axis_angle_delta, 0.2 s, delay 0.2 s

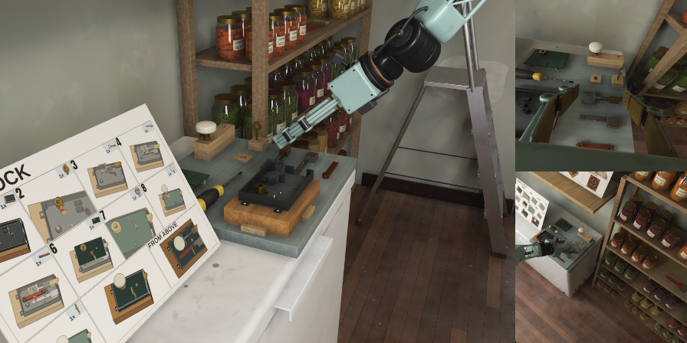R 987 344 114, 75 -1 -66, -1 -100 0, 112. Camera 592 1430 559, 37 -82 -43, -91 -41 0

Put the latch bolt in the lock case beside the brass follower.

position: 1.0 -2.6 -1.5; rotation: -0.18 0.41 0.89 1.1
